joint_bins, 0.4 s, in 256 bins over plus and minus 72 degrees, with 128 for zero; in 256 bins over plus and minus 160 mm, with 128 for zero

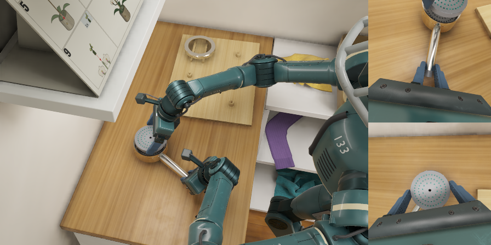R joints 63 12 -59 77 -136 84 31, 601 -26 71, 40 15 -90, 35 -94 0, 95. L joints 87 32 -113 117 -141 58 80, 460 45 21, 52 -25 -81, -43 -90 0, 22. Torso joints 395. Base. Camera 283 620 1077, 19 -58 -80, -95 -31 0

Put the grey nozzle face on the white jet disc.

127 128 127 127 127 126 128 196 128 128 128 128 128 128 128 0 128 128 128 128
